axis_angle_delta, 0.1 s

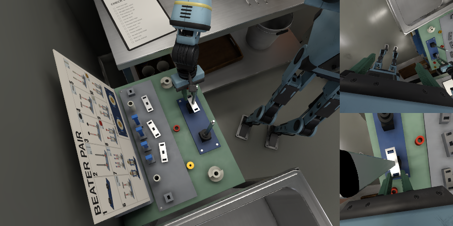R 269 -538 853, 21 20 -96, 69 -72 0, 24. L 360 -61 1255, 0 0 -100, 0 -100 0, 110. Base. Camera 623 -480 1629, -31 -13 -94, -34 94 -1

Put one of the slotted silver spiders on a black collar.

right position: 0.0 0.0 -0.2; rotation: 0.04 0.87 -0.48 0.1; gripper: 0.0
left position: 0.1 0.0 0.0; rotation: 0.19 0.98 0.11 0.1
base: 0.0 0.0 0.0
